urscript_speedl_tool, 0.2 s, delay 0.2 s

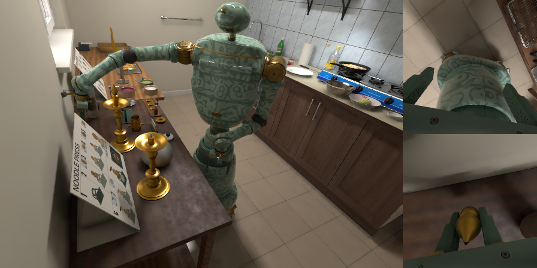R -595 632 992, -19 98 -8, -46 -1 89, 29. L 173 848 903, 0 100 0, -94 0 34, 110. Base. Camera 1501, 5 56 83, 100 -9 0

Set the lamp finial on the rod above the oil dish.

speedl(in_tool([0.017, -0.022, -0.161, 0.00, 0.00, 0.00]), a=5) # right
rq_move(212) # right
speedl(in_tool([0.000, 0.000, 0.000, 0.00, 0.00, 0.00]), a=5) # left
rq_move(0) # left
set_base([0.000, 0.000, 0.00])
